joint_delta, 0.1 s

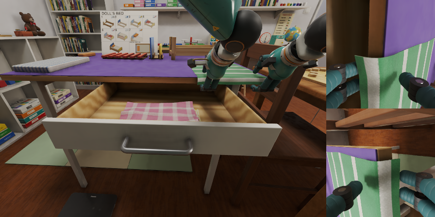R joints 95 77 -88 103 24 -45 -90, 679 -309 778, 79 -4 -62, -62 2 -79, 43, tips 0 -31 145, 12 30 146, -12 29 146. L joints 126 7 -116 62 -127 57 110, 679 -125 778, 79 1 -61, 61 1 79, 44, tips 0 31 145, 12 -30 146, -12 -30 146. Torso joints 368. Base. Head 3 29. Camera 184 5 916, 88 4 -48, 5 -100 0

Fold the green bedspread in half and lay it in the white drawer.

R505507501508508497495501t500499500i500500500m500500500 L506505503511502505501501t500500500i500500500m500500500 B500500500 E500499
